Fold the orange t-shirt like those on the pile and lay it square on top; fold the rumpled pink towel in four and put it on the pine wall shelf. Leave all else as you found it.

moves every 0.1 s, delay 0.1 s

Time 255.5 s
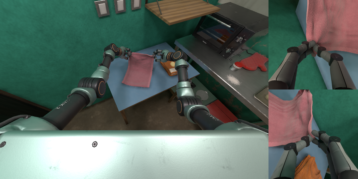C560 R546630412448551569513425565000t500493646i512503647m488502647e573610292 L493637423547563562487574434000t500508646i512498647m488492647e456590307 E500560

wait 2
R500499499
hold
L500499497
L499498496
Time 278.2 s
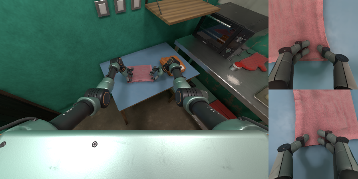C560 R545670388449584516502482598021t500481646i512518647m488518647e570601301 L496670383541590512497514401018t500518645i512483647m488483647e460601299 E500560

R498500499
R498500499
hold
R499500499 L500499499
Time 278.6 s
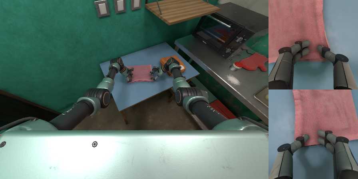C560 R544671388449584516502482598021t500481646i512518647m488518647e570601302 L496671383541590512497514401018t500518645i512483647m488483647e460600299 E500560

Rt500499500
R499500498
hold
L500500499
hold
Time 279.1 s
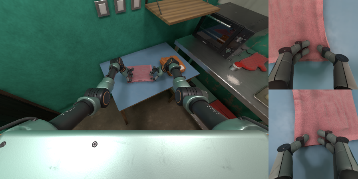C560 R544671389449584516502482598021t500481645i512518647m488518647e570600302 L496671383541590512497514401018t500518645i512483647m488483647e460600299 E500560

hold
hold
R498499496 L499499498t500501500
R498499493500501501500 L498500498500501500500
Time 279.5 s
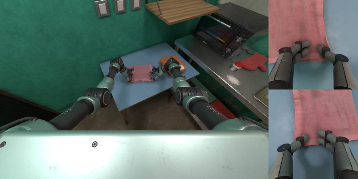C560 R544671389449584516502482598021t500481645i512518647m488518647e570600302 L496671383541590512497514401018t500518645i512483647m488483647e460600299 E500560

R497500491500502501500 L497500497500502501500
R497500490500502500500 L496499497
R497499489500502500500t500498501 L496499497500502501500t500501501
R496499487500503501500 L496499498500503501500m500501500
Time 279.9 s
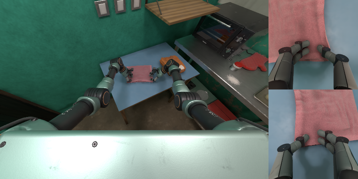C560 R543671385449584518505482598021t500481645i512518647m488519647e569605297 L495671383540591511495514401018t500518645i512483647m488482647e460600299 E500560

R495500484500504501500 L495499498500503501500
R494500483500504501500 L495499498500504501500
R493500481500504501500 L494499497500504501500
R492500480500504501500 L494499497500504501500
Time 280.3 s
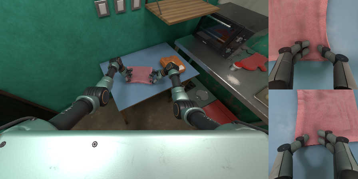C560 R541671380449583521510482598021t500480646i512518647m488519647e569612289 L493671383540591508489514401018t500519646i512483647m488483647e459599300 E500560

R492500479500505501500 L494500497500505501500
R491500479501505501500 L494499498500505502500
R490500479501505501500 L495499499500505502500
R490500479500505501500t500498500 L495499498500505502500
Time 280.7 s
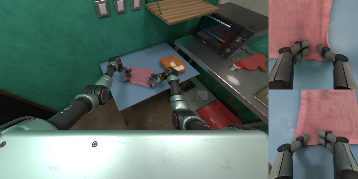C560 R538671371449582525518481597021t500480646i512518647m488519647e568619278 L491671382538592505482513402018t500519646i512483647m488483647e458598302 E500560

R490500480500505501500 L496499498500505501500
R490500482500505502500m500499500 L496499499500505501500t500500499
R491500483500505501500 L497499499500505501500
R492500485501504501500 L498499498500504501500m500500499
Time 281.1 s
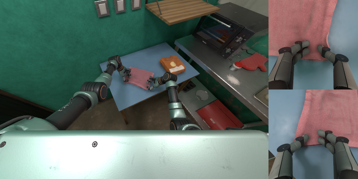C560 R534671364450581529525481595021t500480645i512518647m488519647e565624268 L489671382537593502475512404018t500518645i512483647m488483647e457595304 E500560

R492500487501503501500 L498499498500503501500
R493500489500503501500 L498499498500503501500t500500501
R494500491 L499498499500503501500m500499500
R495499493500502500500 L499499498500502501500
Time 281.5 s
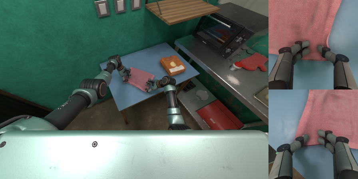C560 R531671359450581532530481593021t500480645i512518647m488518647e562626261 L489671382535594500469512406018t500518645i512483647m488483646e457591307 E500560

R496500494
R497500494500501500500t500499501 L500499498500501500500
Lt500501500m500499501
R499499498
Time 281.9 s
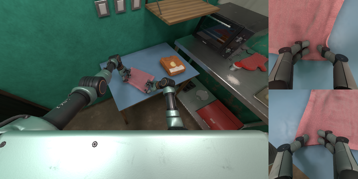C560 R530671357451581533532481593021t500480645i512518647m488518647e560626258 L489671382535594499467511406018t500518646i512483647m488483646e457589308 E500560

R499497499 L500496498
R499493499t500498501 L499492498
R500487499 L500487498
R500482500t500499500 L500481498m500501500
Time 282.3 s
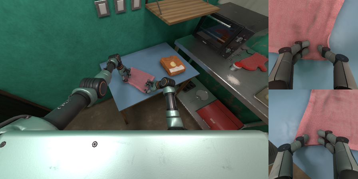C560 R530670356451581533532481593022t500479646i512518647m488518647e559626257 L488670382535594499468511406019t500519646i512483647m488482647e457590307 E500560

R500477500t500501499 L500476497
R500474499 L500474497
R499474499 L500474498
R499475500 L499476499
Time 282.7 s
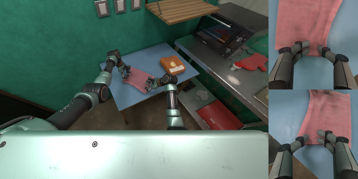C560 R530660356451581533532481593021t500480645i512518647m488518647e559626258 L489660382535594500468512406018t500519646i512483647m488483647e458596303 E500560

R500481500 L499482499
R500487499 L500487499
R500493499 L500492498
L500496499
